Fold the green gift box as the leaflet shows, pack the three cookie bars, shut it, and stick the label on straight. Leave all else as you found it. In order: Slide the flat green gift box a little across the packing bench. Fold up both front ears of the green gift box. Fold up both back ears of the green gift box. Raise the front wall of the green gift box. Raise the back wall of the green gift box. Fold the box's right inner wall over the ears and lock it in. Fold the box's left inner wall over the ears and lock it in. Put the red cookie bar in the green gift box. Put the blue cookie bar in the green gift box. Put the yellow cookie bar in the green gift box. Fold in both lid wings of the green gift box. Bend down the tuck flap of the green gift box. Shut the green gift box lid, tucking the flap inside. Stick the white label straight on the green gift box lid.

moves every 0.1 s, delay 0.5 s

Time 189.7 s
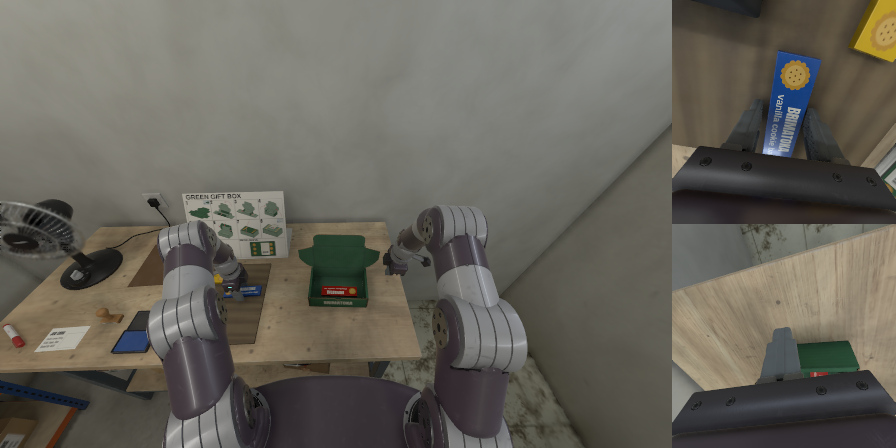C544 R550683375491598518495517402000e552572320 L407703364501600500492501600050e423589327

L500499499500500501497
L501499499501500500497
L501499499501500500497
L500499499500500500497
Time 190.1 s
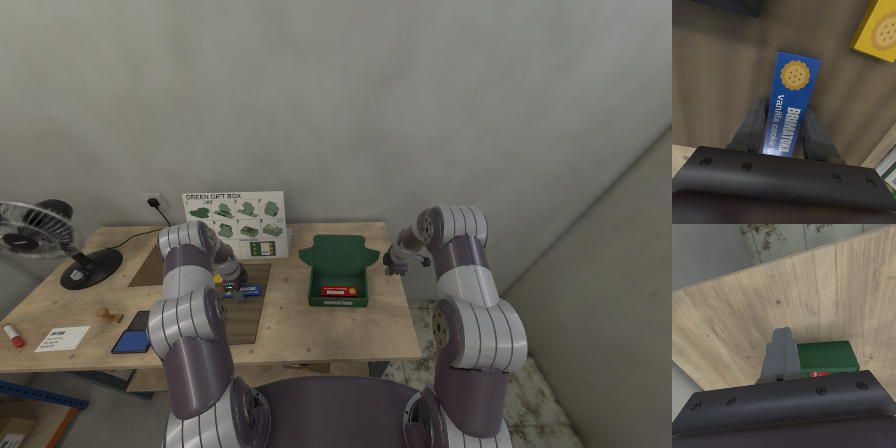C544 R550683375491598518495517402000e552572320 L407703364501600499492501600044e423589327

hold
L501499499500500500497
hold
hold
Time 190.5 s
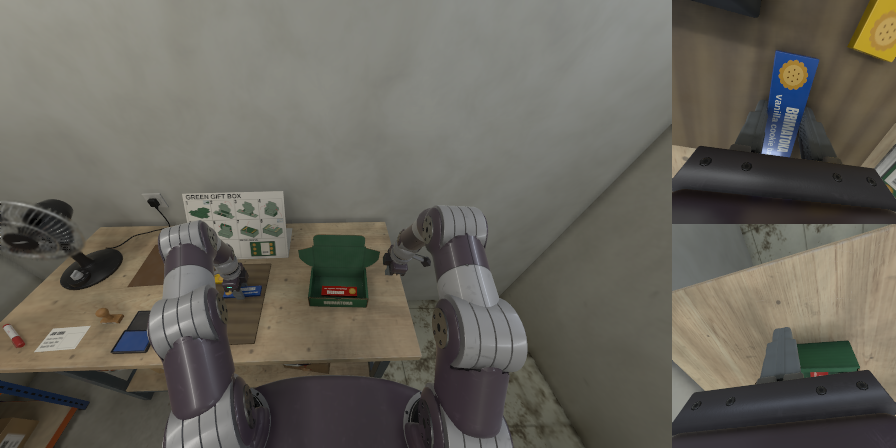C544 R550683375491598518495517402000e552572320 L407703364500600500492500600039e423589327

L500499499500500500497
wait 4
L504482499
L509467499
L524466500500501500500
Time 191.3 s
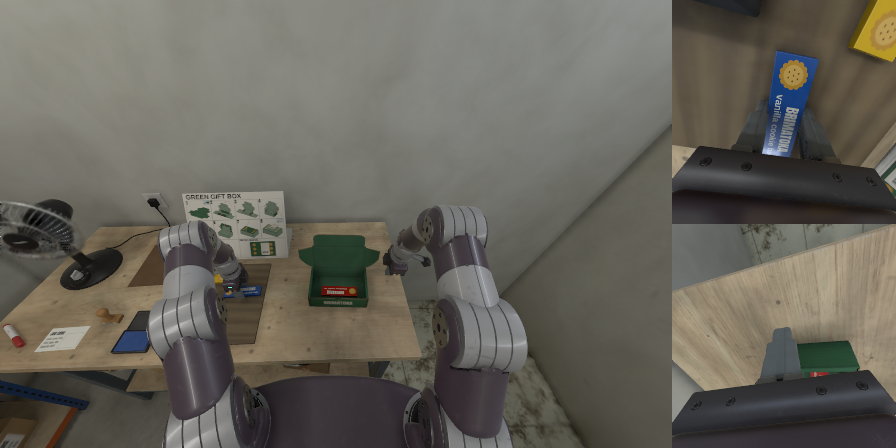C544 R550683375491598518495517402000e552572320 L407703364500600500492500600038e423589327

L539473500500502500500
L547478500500503500500
L550482500
L551483500500503499500
L551484500500503499500
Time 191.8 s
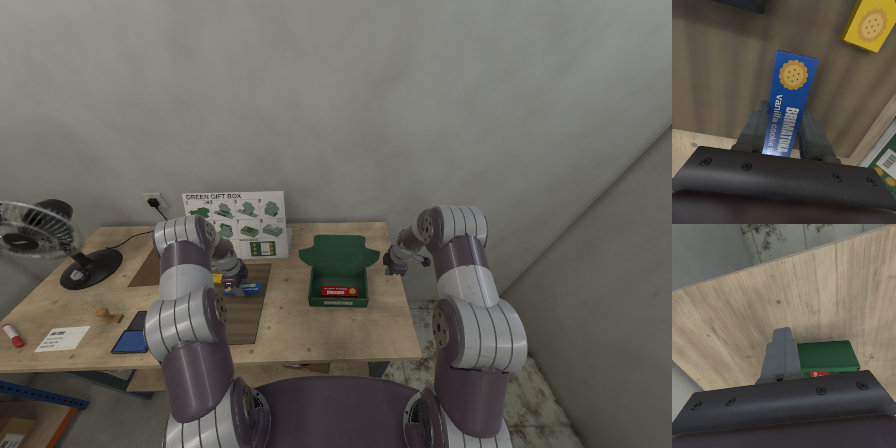C544 R550683375491598518495517402000e552572320 L414692364500600500493500600038e427580325

L551485500499503499500
L551488500
L552491500500502499500
L553494499500503499500
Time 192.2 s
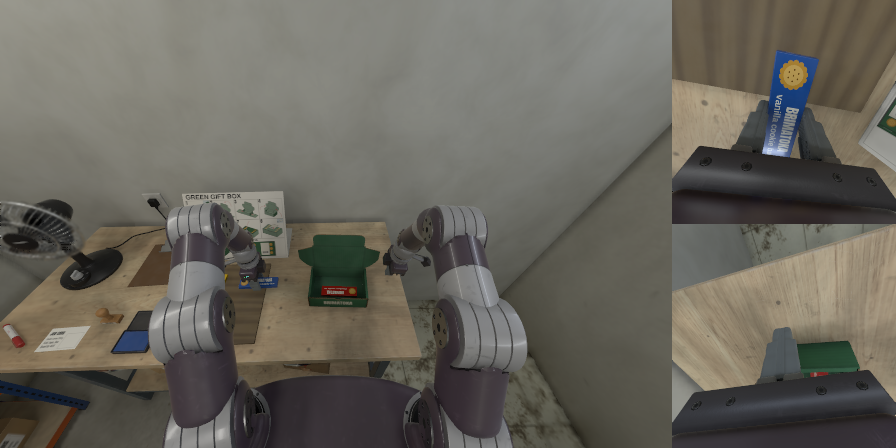C544 R549683375491598518495517402000e552572320 L434685365500600500497500600038e440572323

L553496498500503499500
L552498499
L552499499
L553500499
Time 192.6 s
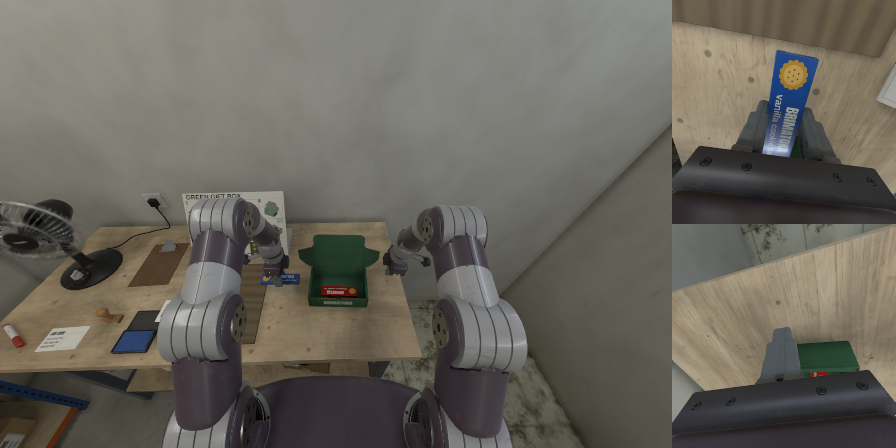C544 R549683375491598518495517402000e552572320 L452681365500600500500500600038e453568322

L553501499
L551504499
L545513500
L537525500
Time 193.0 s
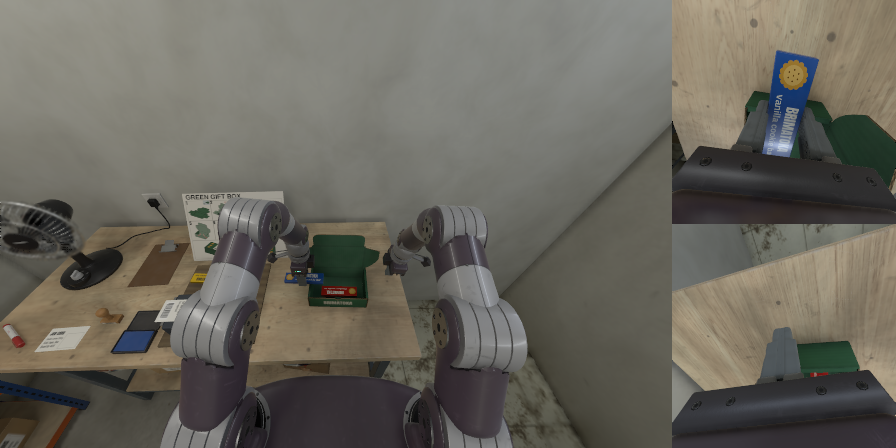C544 R549683375491598518495517402000e552572320 L477680365500600500503500600038e465569321

L522535500
L508539501
L500533500
L499523500
